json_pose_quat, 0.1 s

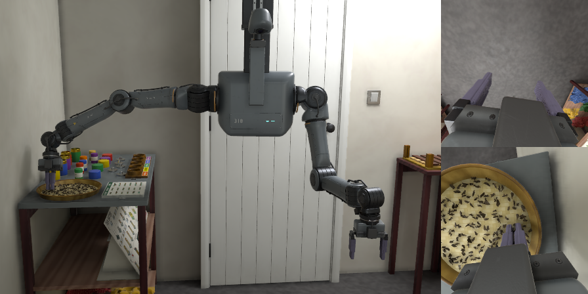R 117 -891 874, 34 6 -94, 16 -99 0, 7. L 502 383 762, 0 0 -100, 0 -100 0, 94. Base. Camera 2040 -65 1439, -98 -4 -19, -4 100 1
{"right": {"position": [0.117, -0.891, 0.874], "rotation": [0.016, -0.982, -0.080, -0.173], "gripper": 0.007}, "left": {"position": [0.502, 0.383, 0.762], "rotation": [0.000, 1.000, 0.000, 0.000], "gripper": 0.094}, "base": [0.000, 0.000, 0.000]}

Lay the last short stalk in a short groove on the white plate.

{"right": {"position": [0.116, -0.892, 0.873], "rotation": [0.010, -0.982, -0.086, -0.168], "gripper": 0.009}}
